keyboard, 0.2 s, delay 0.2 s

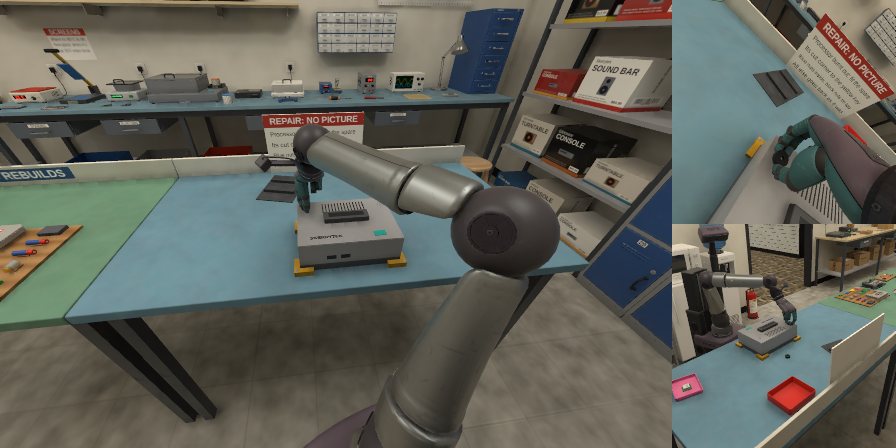R -86 377 585, 1 100 -1, -25 1 97, 17, tips 14 30 124, 25 61 125, 6 62 125, -10 42 56, -22 42 51. Base. Head -24 37. Camera 1342, 0 60 80, 100 0 0

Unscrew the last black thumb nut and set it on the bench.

> a3 f1 w14 q2 x3 thumb -3 -17 5 index 2 10 3 middle 0 9 3
